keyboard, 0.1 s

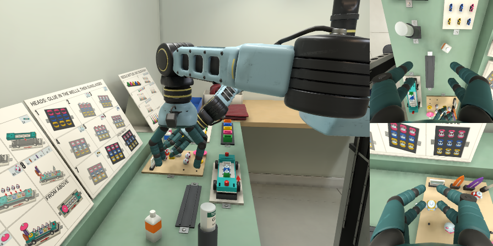R -60 360 906, -74 67 2, 3 0 100, 19, tips 19 -18 131, 19 17 130, -19 19 131, -19 -19 131. L -16 249 566, 0 100 0, -99 0 14, 69, tips 19 43 131, 19 -43 131, -19 -43 131, -19 43 131. Base. Camera 450, 0 28 96, 100 1 0

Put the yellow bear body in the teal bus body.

R> d9 r2 s3 q4
